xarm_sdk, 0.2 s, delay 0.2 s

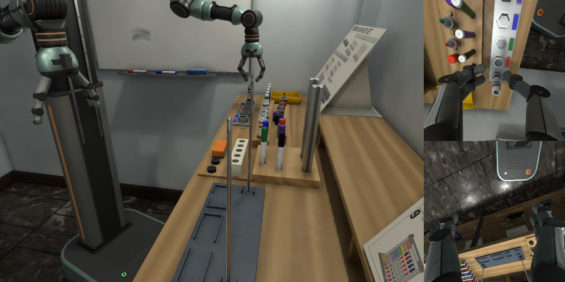R 243 -241 998, 0 0 -100, 0 100 0, 126, tips 0 -75 146, 12 74 147, -12 74 147. L 391 509 951, 3 1 -100, -93 -36 -3, 30, tips 0 24 146, 12 -23 146, -12 -24 147. Base. Camera 895 -613 1201, -49 77 -41, 85 53 -2
right.set_servo_cartesian([242.5, -240.7, 998.0, -179.9, -0.1, -180.0])
right.set_gripper_position(850)
right.move_thumb(0.0, -74.9, 145.6)
right.move_index(11.5, 73.6, 146.7)
right.move_middle(-11.5, 73.6, 146.7)
left.set_servo_cartesian([390.6, 509.0, 951.4, -178.0, 0.0, -68.7])
left.set_gripper_position(201)
left.move_thumb(0.0, 23.7, 145.5)
left.move_index(11.5, -22.8, 146.4)
left.move_middle(-11.5, -23.7, 146.6)
base.move(0.0, 0.0, 0.0)

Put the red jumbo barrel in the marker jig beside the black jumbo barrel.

right.set_servo_cartesian([242.9, -240.5, 997.7, -179.9, -0.1, -180.0])
left.set_servo_cartesian([442.7, 418.2, 947.1, -178.2, -0.1, -69.4])
left.move_thumb(0.0, 23.9, 145.5)
left.move_index(11.5, -22.8, 146.3)
left.move_middle(-11.5, -23.2, 146.9)
base.move(0.1, 0.0, 0.0)
